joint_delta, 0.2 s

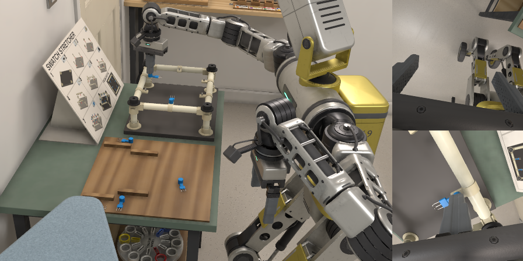R joints 77 71 -65 69 -99 100 -67, 446 -536 130, 2 -1 -100, 90 -45 2, 0. L joints 89 84 -53 140 118 -112 61, 237 298 223, 0 0 -100, 0 -100 0, 110. Torso joints 349. Base. Camera 508 1121 920, -12 -84 -53, -99 11 5

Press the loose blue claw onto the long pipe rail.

R482494491487503481493500 L503485500495501493511500 T498 B500500500
